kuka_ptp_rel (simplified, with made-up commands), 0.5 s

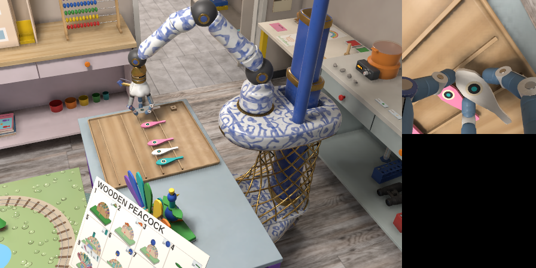R joints 15 37 -8 98 7 46 134, 516 -172 61, 0 0 -100, -94 -34 0, 36, tips 0 -26 146, 23 13 147, -22 12 146. Torso joints 481. Base. Camera 835 1339 1140, -29 -73 -62, -94 35 2

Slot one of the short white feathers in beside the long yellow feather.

PTP_REL {A1 -10.89, A2 -3.16, A3 -0.49, A4 2.61, A5 -9.97, A6 0.85, A7 -1.89}
GRIP(21.1)
